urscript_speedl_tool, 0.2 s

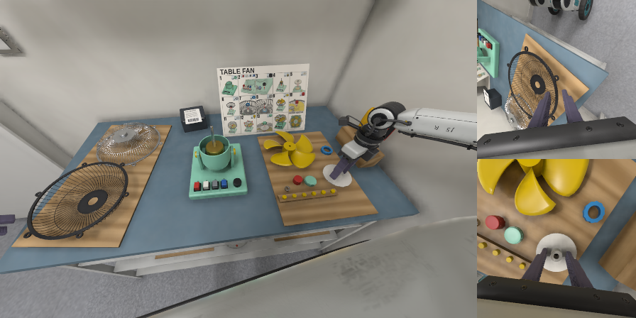R 390 506 358, 0 100 0, 87 0 49, 48. L -629 439 139, 38 84 39, -59 54 -59, 29. Base. Head -15 50. Camera 537, 0 76 65, 100 0 0

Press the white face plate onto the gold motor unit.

speedl(in_tool([0.000, 0.000, 0.003, 0.00, 0.00, 0.00]), a=5) # right
rq_move(224) # right
speedl(in_tool([0.000, 0.000, 0.000, 0.00, 0.00, 0.00]), a=5) # left
rq_move(196) # left
set_base([0.000, 0.000, 0.00])
set_head([0.00, 0.00])
